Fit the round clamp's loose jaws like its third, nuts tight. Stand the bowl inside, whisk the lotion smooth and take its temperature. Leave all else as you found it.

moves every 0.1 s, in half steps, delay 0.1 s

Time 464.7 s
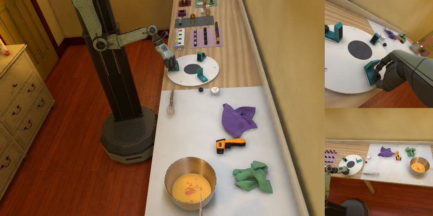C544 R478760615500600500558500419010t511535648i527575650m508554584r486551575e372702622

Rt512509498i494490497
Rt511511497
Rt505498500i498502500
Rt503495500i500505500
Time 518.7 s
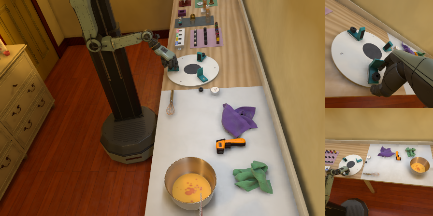C544 R478760615500600501587501451040t519516649i520596650m508553589r486548579e363702621

R500500504500508500500t500489500i501514500
R501500503500508500500t500491500i501515499
R504500502500508500500i501511499
R502500501500508500500i499502499
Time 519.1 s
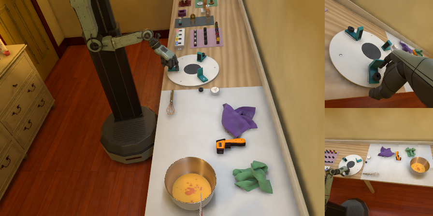C544 R478760615500600502584501446058t519505649i521611650m508553589r486548579e364702621

R500500500500508500500i499497500
R500500500500508500500i499495500
R500500500500506500500
R498500499499504502500
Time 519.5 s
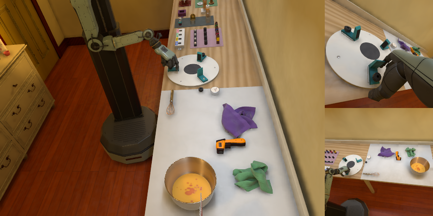C544 R478760615500600502581501442058t519504649i520609650m508553589r486548579e365702621

hold
hold
hold
hold
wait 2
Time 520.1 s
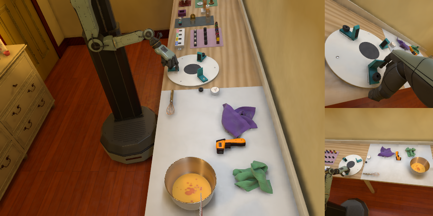C544 R478760615500600501580501441058t519504649i520609649m508553589r486548579e365702621

R500500500500492500500
R500500500500478500500
R500500500500470500500
R502498501500468500500
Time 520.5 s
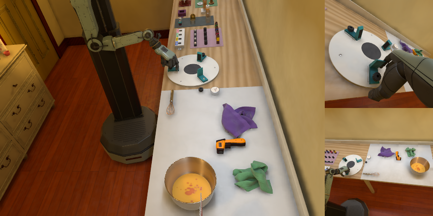C544 R478760615499600501588501452058t519504649i519609649m508553589r486548579e364702621

R502498501501466498500
R501500503501466498500i501500501
R502500505500468500500
R500500504500470500500i504499501
